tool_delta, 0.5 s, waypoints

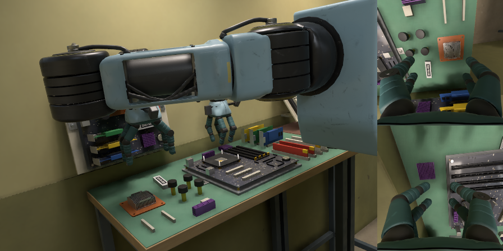R 82 290 1033, 0 100 0, 50 0 -87, 36, tips 19 -26 131, 19 26 131, -19 26 131, -19 -25 131. L -126 224 734, 0 100 0, -90 0 -45, 95, tips 19 56 131, 19 -55 131, -19 -56 131, -19 56 131. Base. Camera 350, -2 22 98, 99 11 0

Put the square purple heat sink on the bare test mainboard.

R537473523500500583499t500500500i500500500m500500500r500500500 L500500500500500500501t500500500i500500500m500500500r500499500 B500500500
